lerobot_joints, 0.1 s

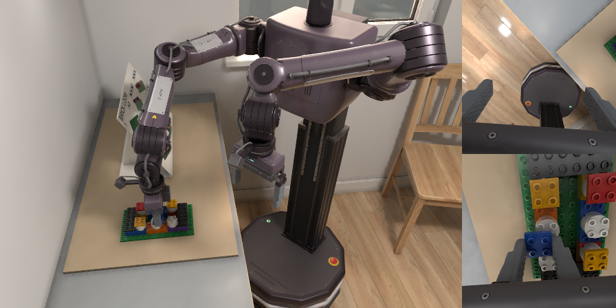R joints 89 17 -112 59 -70 11 -5, 598 -145 882, 0 0 -100, -67 -75 0, 31. L joints 132 26 -124 95 -73 35 154, 509 143 1113, 0 0 -100, 0 -100 0, 110. Torso joints 766. Base. Camera 1034 518 1730, -59 -51 -62, -66 75 0
{"right_j1.pos": 89.4, "right_j2.pos": 17.0, "right_j3.pos": -111.8, "right_j4.pos": 58.6, "right_j5.pos": -70.5, "right_j6.pos": 10.9, "right_j7.pos": -4.6, "right_grip.pos": 28, "left_j1.pos": 131.7, "left_j2.pos": 25.5, "left_j3.pos": -124.4, "left_j4.pos": 95.4, "left_j5.pos": -72.8, "left_j6.pos": 35.3, "left_j7.pos": 153.8, "left_grip.pos": 100, "t1.pos": 766.0, "forward.pos": 0.0, "left.pos": 0.0, "turn_left.pos": 0.0}

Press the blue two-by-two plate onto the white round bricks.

{"right_j1.pos": 89.8, "right_j2.pos": 18.8, "right_j3.pos": -111.7, "right_j4.pos": 60.1, "right_j5.pos": -70.5, "right_j6.pos": 10.6, "right_j7.pos": -5.0, "right_grip.pos": 0, "left_j1.pos": 131.7, "left_j2.pos": 25.5, "left_j3.pos": -124.4, "left_j4.pos": 95.4, "left_j5.pos": -72.8, "left_j6.pos": 35.3, "left_j7.pos": 153.9, "left_grip.pos": 100, "t1.pos": 766.0, "forward.pos": 0.0, "left.pos": 0.1, "turn_left.pos": 0.0}
